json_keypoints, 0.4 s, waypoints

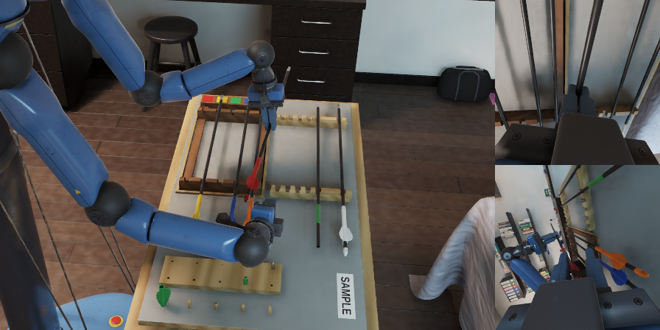R 590 -64 159, 13 94 -32, -2 -32 -95, 26. L 570 309 154, 16 -2 -99, 98 -11 16, 8. Base. Camera 626 -1285 1229, -6 79 -61, 100 9 1
{"right": {"points": [574.0, -177.0, 197.4, 590.0, -57.0, 180.7, 589.1, -71.8, 137.0]}, "left": {"points": [550.9, 310.5, 272.6, 583.2, 307.0, 156.2, 556.0, 310.2, 151.9]}, "base": [0.0, 0.0, 0.000]}

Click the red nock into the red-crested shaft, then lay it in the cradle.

{"right": {"points": [586.4, -171.9, 213.5, 596.2, -71.1, 145.2, 594.9, -103.8, 112.5]}, "left": {"points": [407.1, 278.0, 233.6, 434.6, 278.6, 116.3, 414.8, 279.3, 113.4]}, "base": [-0.1, 0.1, 0.000]}
